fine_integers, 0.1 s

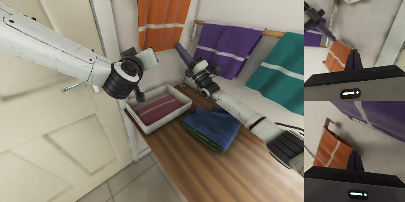R 749 -131 287, 70 51 50, 58 1 -82, 2. L 615 31 301, 98 -13 -14, 6 90 -43, 3. Base. Head 0 42. Camera 154 0 467, 74 0 -67, 0 -100 0
74851,-13057,28748,-10669,3267,-11533,192,61533,3083,30111,-2740,17047,-4372,260,0,0,0,2,7336

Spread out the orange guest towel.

74875,-13095,28740,-10675,3307,-11542,0,61434,3082,30121,-2763,17132,-4365,0,-9,0,0,-22,7327
